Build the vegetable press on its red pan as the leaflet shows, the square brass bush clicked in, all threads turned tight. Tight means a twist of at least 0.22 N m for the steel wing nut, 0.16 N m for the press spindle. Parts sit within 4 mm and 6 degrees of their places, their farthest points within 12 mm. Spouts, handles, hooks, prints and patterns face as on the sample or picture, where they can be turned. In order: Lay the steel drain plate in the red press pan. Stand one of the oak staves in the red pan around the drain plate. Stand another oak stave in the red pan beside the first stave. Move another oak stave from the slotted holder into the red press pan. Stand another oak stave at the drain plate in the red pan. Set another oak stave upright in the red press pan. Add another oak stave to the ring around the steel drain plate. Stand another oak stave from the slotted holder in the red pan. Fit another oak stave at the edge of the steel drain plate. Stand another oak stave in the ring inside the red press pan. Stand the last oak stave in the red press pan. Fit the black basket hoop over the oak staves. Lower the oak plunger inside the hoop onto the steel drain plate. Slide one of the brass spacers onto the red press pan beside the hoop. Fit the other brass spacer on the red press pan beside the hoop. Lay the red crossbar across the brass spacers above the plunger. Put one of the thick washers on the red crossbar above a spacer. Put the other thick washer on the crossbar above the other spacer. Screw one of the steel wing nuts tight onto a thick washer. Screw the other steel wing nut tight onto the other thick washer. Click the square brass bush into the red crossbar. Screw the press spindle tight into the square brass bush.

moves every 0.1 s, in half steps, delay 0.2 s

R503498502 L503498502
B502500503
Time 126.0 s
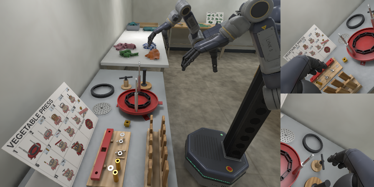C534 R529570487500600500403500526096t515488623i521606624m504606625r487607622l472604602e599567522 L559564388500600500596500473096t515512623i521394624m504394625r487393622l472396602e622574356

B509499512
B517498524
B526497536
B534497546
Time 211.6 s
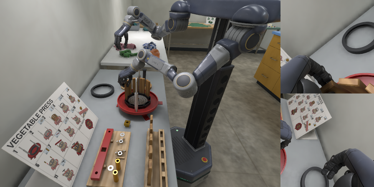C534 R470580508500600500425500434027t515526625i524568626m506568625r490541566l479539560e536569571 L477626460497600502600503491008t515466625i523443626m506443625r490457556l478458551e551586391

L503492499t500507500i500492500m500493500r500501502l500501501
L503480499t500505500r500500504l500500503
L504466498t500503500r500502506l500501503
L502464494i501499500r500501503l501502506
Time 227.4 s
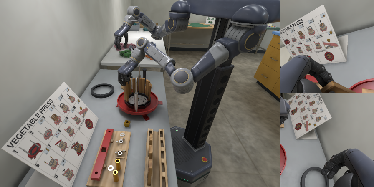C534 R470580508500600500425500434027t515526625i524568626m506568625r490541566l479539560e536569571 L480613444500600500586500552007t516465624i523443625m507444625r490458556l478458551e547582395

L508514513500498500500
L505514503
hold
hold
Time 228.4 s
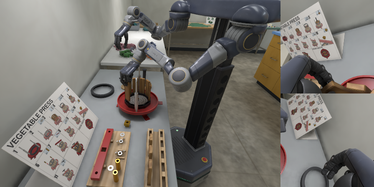C534 R470580508500600500425500434027t515526625i524568626m506568625r490541566l479539560e536569571 L481616448500600500585500553007t516465624i523443625m507444625r490458556l478458551e547583398

L500506500497506501500
hold
L503500499500502500500
Lt500481493m500510495
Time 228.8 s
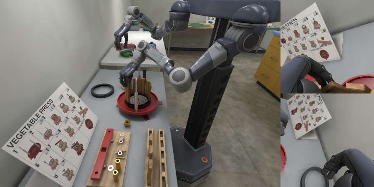C534 R470580508500600500425500434027t515526625i524568626m506568625r490541566l479539560e536569571 L480618448500600498586501550007t516465624i524443625m505444625r490457556l478458551e547584398

hold
hold
hold
L504498498
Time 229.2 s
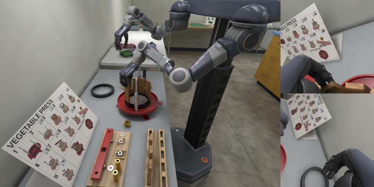C534 R470580508500600500425500434027t515526625i524568626m506568625r490541566l479539560e536569571 L480618448500600498587501549007t515465624i524443625m505444625r490457556l478458551e547584398

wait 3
L502500501
L501502503
L502504501
L503506499
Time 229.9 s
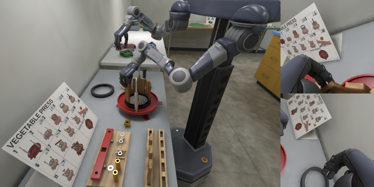C534 R470580508500600500425500434027t515526625i524568626m506568625r490541566l479539560e536569571 L480618448500600498587501549007t515465624i524443625m505444625r490457556l478458551e547584398

L503508499
L503512499
L504516498
L504518498502500501500e503504495
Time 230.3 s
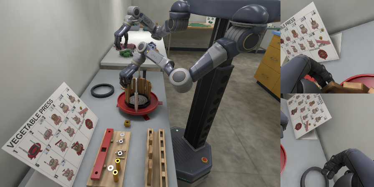C534 R470580508500600500425500434027t515526625i524568626m506568625r490541566l479539560e536569571 L480620448500600498587501549007t515465624i524443625m505444625r490457556l478458551e547584398

L502518497
L502516497502500501500
L504510498
hold
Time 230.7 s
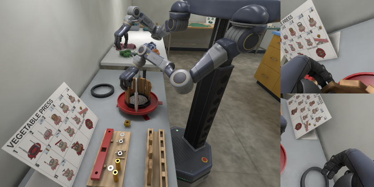C534 R470580508500600500425500434027t515526625i524568626m506568625r490541566l479539560e536569572 L480625448500600499587501549007t515465624i524443625m505444625r490457556l478458551e549586398

hold
L503498499t500486496i499506498m500508497
L503496499t500495499i500502500m500503499
Lt500501500i500499500m500499500
L503496499t500502500i500498500m500498500
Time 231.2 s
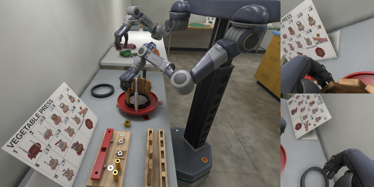C534 R470580508500600500425500434027t515526625i524568626m506568625r490541566l479539560e536569572 L480625448500600499587501549007t515466624i524443625m505444625r490457556l478458551e549586397

Lt500503499i500496499m500497499
L501492498t500504500i500495500m500496500
L501478498t500505500i500494500m500493500r500502503l500502504
L504464498t500503500r500503504l500501503
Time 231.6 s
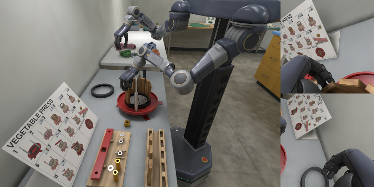C534 R470580508500600500425500434027t515526625i524568626m506568625r490541566l479539560e536569572 L480625448500600499587501549013t515469624i524440625m505441625r490457556l478458551e549586397

L503464495t500501500m501496500r500502506l501502506
L499472487500502500500i500498500
L492476468500506500500l500500503
L488472446500508500500r500500502l500500502
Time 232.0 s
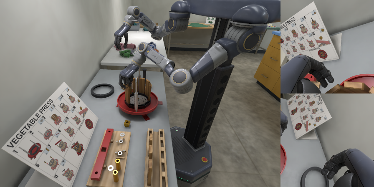C534 R470580508500600500425500434027t515526625i524568626m506568625r490541566l479539560e536569571 L480619448500600499587501549022t515472624i524435625m506435626r490460560l478460554e548584397

L486468424500512500500r500500502l500500502e515490441
L488468406502518501500r500500502e525492426
L497472395502522501500r500500502e540500421
L509480391500524500500e552506424
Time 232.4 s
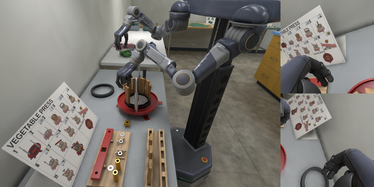C534 R470580508500600500425500434027t515526625i524568626m506568625r490541566l479539560e536569571 L477613437500600499590500544023t515472624i524434625m506435626r490460564l478460558e549583389

L523488393500526500500e565512428
L531496396500528500500e575516434
L541504398500526500500e583518442
L547512399500524500500e587520452
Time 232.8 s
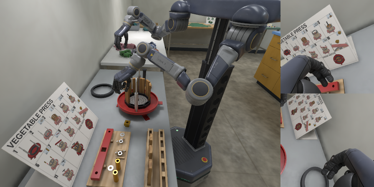C534 R470580508500600500425500434027t515526625i524568626m506568625r490541566l479539560e536569572 L478609414500600499596501527023t515472624i524434625m506435626r490460566l478460559e561584372

L554518404501522498500e589522463
L559522407501520498500e591522474
L561528411500516500500e592522484
L562532416500514500500e588522493
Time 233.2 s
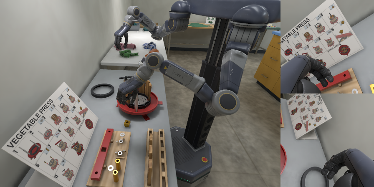C534 R470580508500600500425500434027t515526625i524568626m506568625r490541566l479539560e537569571 L489612390500600500600500507023t515472624i524434625m506435626r490460566l478460559e585590360

L562532424500512500500e578520501
L558532430500510500500e570516506
L552530443500508500500
L545526450
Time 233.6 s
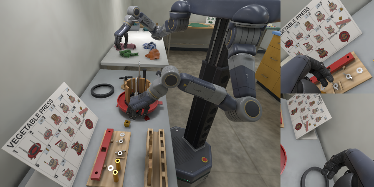C534 R470580508500600500425500434027t515526625i524568626m506568625r490541566l479539560e536569571 L502619372500600500600500497023t515472624i524434625m506435626r490460566l478460559e603595360

L538522460498504499500
L530518469
L520512480
L514508486
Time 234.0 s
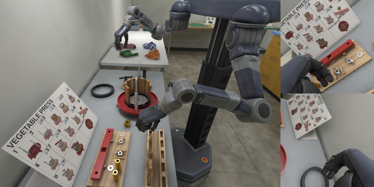C534 R470580508500600500425500434027t515526625i524568626m506568625r490541566l479539560e536569571 L511624363500600500600500493023t515472624i524434625m506435626r490460566l478460559e610596362

L509504494500502500500
hold
hold
hold
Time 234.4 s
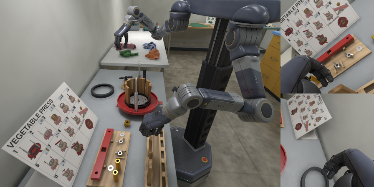C534 R470580508500600500425500434027t515526625i524568626m506568625r490541566l479539560e536569571 L514626359500600500600500492023t515472624i524434625m506435626r490460566l478460559e613597363

hold
L502516501
L502534501
L501542498
L501536498t500496500i499503500m500505500e504506508
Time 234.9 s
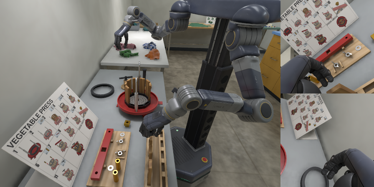C534 R470580508500600500425500434027t515526625i524568626m506568625r490541566l479539560e536569571 L514629359500600500600500492023t515472624i524434625m506435626r490460566l478460559e613598364

L503522499i499504500
L503508499t500496500i500504500m500506500
L503502499t500496500i500504500m500506499
L502502501i500504500m500506499
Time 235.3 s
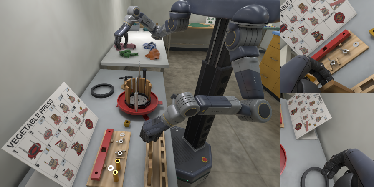C534 R470580508500600500425500434027t515526625i524568626m506568625r490541566l479539560e536569571 L513635359500600500600500492016t515469624i523437625m506439626r490460566l478460559e614600366

Lt500496500i500504500m500505500
L502502501t500501500i500504500m500499500
L503500499i500504500m500499500
L503496499i500505500
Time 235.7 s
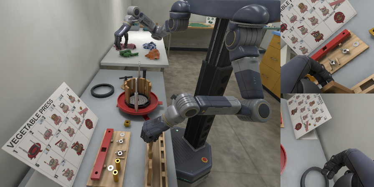C534 R470580508500600500425500434027t515526625i524568626m506568625r490541566l479539560e536569571 L513636359500600500600500492010t515467625i524441625m507443626r490460566l478460559e614600367

L503480499t500495499i500501500m500503499
L502464501t501486496i499503498m499506497r500500498l501500499
L502460501t502479493i498506497m499509496r500500497l501500497
L502464504t502479493i498509496m499510496
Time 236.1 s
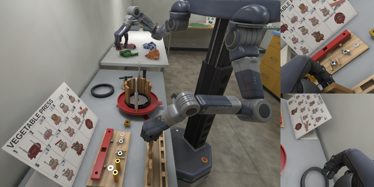C534 R470580508500600500425500434027t515526625i524568626m506568625r490541566l479539560e536569571 L514632359500600500600500492009t515467624i524443626m507443625r490460565l478460559e614599365

L503472517500504500500t502481493r500500497
L506478530501510498500i498510496r500500497l500500498
L511478553501518498500m499510495l500500498
L516474570500524500500r500500497l500499498
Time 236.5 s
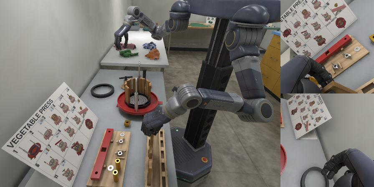C534 R470580508500600500425500434027t515526625i524568626m506568625r490541566l479539560e536569571 L514626362500600500600500490007t515465624i524443625m506444625r490460562l479460556e613598364

L522472586502526501500e503500502
L527472597502526501500r500499497l500499498e502502501
L527476601500524500500e495504504
L523480604500524500500e485506505
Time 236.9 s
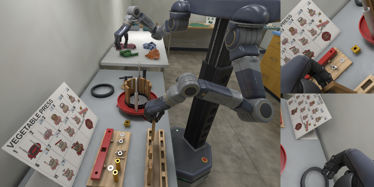C534 R470580508500600500425500434027t515526625i524568626m506568625r490541566l479539560e536569571 L517621378500600500596500473007t515465624i523443625m505444625r490460559l479459554e614598364

L514484605500522500500t501482493r500499499l500499498e473504504
L507486605501520498500e458504501
L497488606501518498500e444502501
L490488606502518501500r500499499e432498501
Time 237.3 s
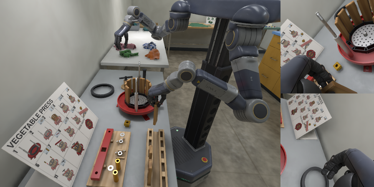C534 R470580508500600500425500434027t515526625i524568626m506568625r490541566l479539560e536569571 L521617401500600499590500457007t515465624i523443625m505444625r490459557l478459552e611599365

L485488603502516501500
L483490599500516500500
L482492589500514500500
L483492580502512501500
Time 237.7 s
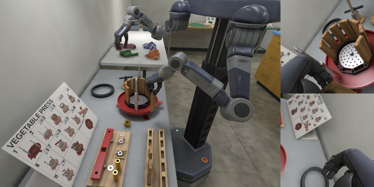C534 R470580508500600500425500434027t515526625i524568626m506568625r490541566l479539560e536569571 L518614424500600500584500445007t515465624i523443625m505444625r490458556l478458551e596598365

L484494568502510501500
L486496558502508501500
L491502542502506501500
L496506528
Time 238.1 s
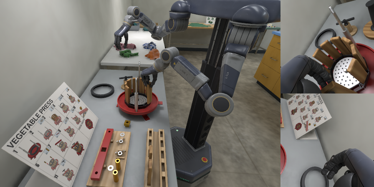C534 R470580508500600500425500434027t515526625i524568626m506568625r490541566l479539560e536569571 L514613440501600500579499438007t515465624i523443625m505444625r490458556l478458551e580596369

L498510513499502502500t500482494r499499500
L501514503e501500498
L503510499502500501500
hold
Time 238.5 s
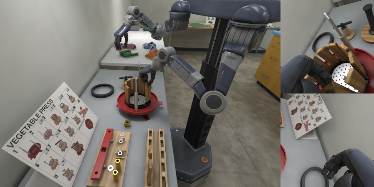C534 R470580508500600500425500434027t515526625i524568626m506568625r490541566l479539560e536569571 L512615446500600499577499436007t515465624i523443625m505444625r490457556l478458551e575596372

hold
L503498499
hold
L498500496
L494504494
L496506495
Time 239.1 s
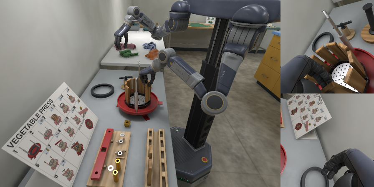C534 R470580508500600500425500434027t515526625i524568626m506568625r490541566l479539560e536569571 L512616446500600500577500436007t514465624i523443625m505444625r490457556l478458551e576596372

L501508498
L503510499
L503510499
L503510499
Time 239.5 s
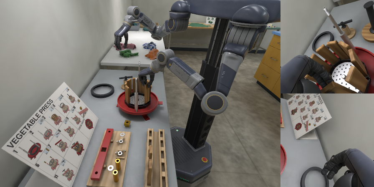C534 R470580508500600500425500434027t515526625i524568626m506568625r490541566l479539560e536569571 L511618445500600500577500436007t514465624i523443625m505444625r490457556l478458551e576596372

L503512499
L504516501499502502500
L506518502496502502500
L507518504495504504500
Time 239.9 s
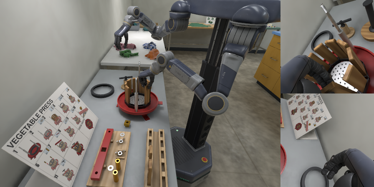C534 R470580508500600500425500434027t515526625i524568626m506568625r490541566l479539560e536569571 L511620445500600500577500436007t514465624i523443625m505444625r490457556l478458551e578597372

L507516504
L505510503499502502500
hold
hold
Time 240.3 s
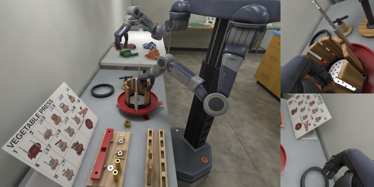C534 R470580508500600500425500434027t515526625i524568626m506568625r490541566l479539560e536569571 L512624446498600498576500434007t514465624i523443625m505444625r490457556l478458551e580599373

hold
Lt500491497i499505498m500505497
Lt500499500i500501500m500501500
L503496499t500502500i500498500m500498500
Lt500502500i500497500m500497500
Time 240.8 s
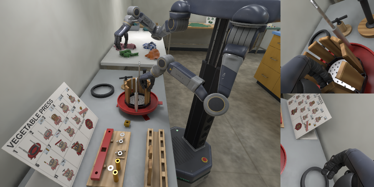C534 R470580508500600500425500434027t515526625i524568626m506568625r490541566l479539560e536569571 L512625446498600498575500434008t514466624i523443625m505444625r490457556l478458551e580599373

L503496499t500503500i500496500m500496500
L504492498t500505500i500494500m500493500r500501502l500501501
L504478498t501504500i500494500r500500504l501503503
L503466499r500501504l500501504
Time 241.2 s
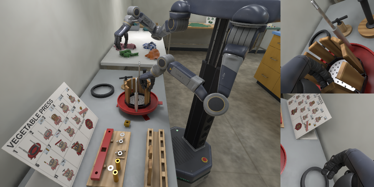C534 R470580508500600500425500434027t515526625i524568626m506568625r490541566l479539560e536569571 L512624446498600498575500434014t514469624i523440625m506440625r490457556l478458551e579599373

L504466498m501498500l501501503
L505472489500498500500r501503504l500499504
L512476474500494500500r500502504l501501505e505492484
L519474457500490500500r500501504
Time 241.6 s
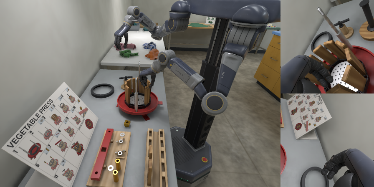C534 R470580508500600500425500434027t515526625i524568626m506568625r490541566l479539560e536569571 L512618446498600498575500434023t515472624i523435625m506435625r490458561l478460555e577597373

L525470437500486500500r500500502
L528466418500482500500r500500502
L527470405501478498500
L523478400501476498500e564500475
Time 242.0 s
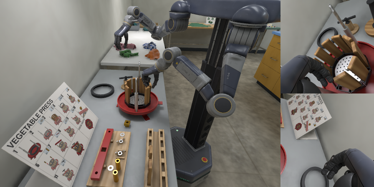C534 R470580508500600500425500434027t515526625i524568626m506568625r490541566l479539560e536569571 L516612435498600497581500441023t515472624i523435625m506434625r490460565l479461559e581596369

L512490398501476498500e565500481
L504500395501474498500e562502490
L494512396500474500500e554504498
L489520397500476500500
